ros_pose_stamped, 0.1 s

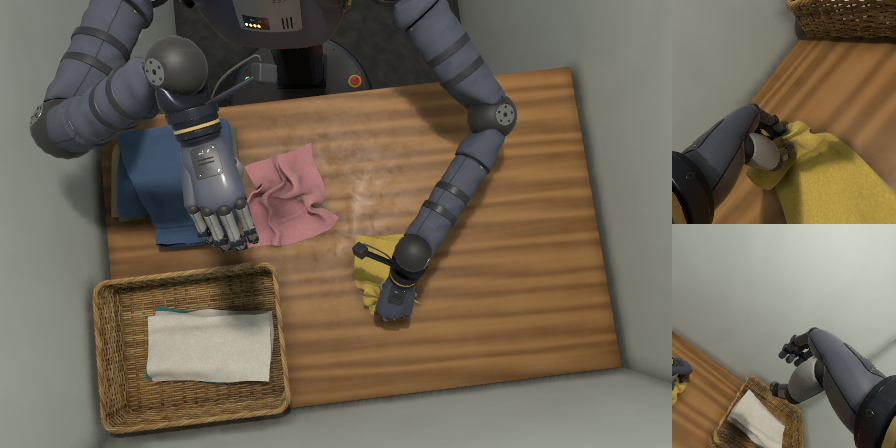R 537 6 482, 47 14 -87, 83 25 50, 40, tips 15 19 124, 21 74 126, 4 74 126, -12 75 122, -27 76 109. L 665 247 28, 0 0 -100, -98 22 0, 7, tips 18 -40 122, 20 -63 126, 4 -61 125, -12 -57 122, -27 -58 109. Base. Camera 604 134 1169, -10 0 -100, -2 100 0
right_pose: {position: {x: 0.5368, y: 0.0063, z: 0.4822}, orientation: {x: 0.576, y: 0.776, z: 0.206, w: 0.153}}
right_gripper: {position: 0.0398}
right_thumb: {thumb_x: 0.0149, thumb_y: 0.0194, thumb_z: 0.1244}
right_index: {index_x: 0.0211, index_y: 0.0742, index_z: 0.1256}
right_middle: {middle_x: 0.0043, middle_y: 0.0742, middle_z: 0.1256}
right_ring: {ring_x: -0.0125, ring_y: 0.0749, ring_z: 0.1216}
right_little: {little_x: -0.0275, little_y: 0.0764, little_z: 0.1095}
left_pose: {position: {x: 0.6654, y: 0.2470, z: 0.0282}, orientation: {x: 0.624, y: -0.781, z: 0.001, w: 0.001}}
left_gripper: {position: 0.0067}
left_thumb: {thumb_x: 0.0185, thumb_y: -0.0400, thumb_z: 0.1224}
left_index: {index_x: 0.0203, index_y: -0.0628, index_z: 0.1256}
left_middle: {middle_x: 0.0040, middle_y: -0.0605, middle_z: 0.1247}
left_ring: {ring_x: -0.0123, ring_y: -0.0567, ring_z: 0.1220}
left_little: {little_x: -0.0271, little_y: -0.0583, little_z: 0.1095}
base: {forward: 0.0000, left: 0.0000, turn_left: 0.000}

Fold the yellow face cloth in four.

right_pose: {position: {x: 0.5371, y: 0.0065, z: 0.4820}, orientation: {x: 0.576, y: 0.776, z: 0.206, w: 0.153}}
right_gripper: {position: 0.0397}
right_thumb: {thumb_x: 0.0151, thumb_y: 0.0187, thumb_z: 0.1246}
right_index: {index_x: 0.0211, index_y: 0.0744, index_z: 0.1257}
right_middle: {middle_x: 0.0043, middle_y: 0.0747, middle_z: 0.1258}
right_little: {little_x: -0.0268, little_y: 0.0762, little_z: 0.1094}
left_pose: {position: {x: 0.6665, y: 0.2471, z: 0.0270}, orientation: {x: 0.624, y: -0.781, z: 0.001, w: 0.001}}
left_gripper: {position: 0.0000}
left_thumb: {thumb_x: 0.0165, thumb_y: -0.0490, thumb_z: 0.1194}
left_index: {index_x: 0.0210, index_y: -0.0536, index_z: 0.1231}
left_middle: {middle_x: 0.0041, middle_y: -0.0577, middle_z: 0.1236}
left_ring: {ring_x: -0.0123, ring_y: -0.0575, ring_z: 0.1220}
left_little: {little_x: -0.0271, little_y: -0.0593, little_z: 0.1095}
base: {forward: 0.0000, left: 0.0000, turn_left: 0.001}
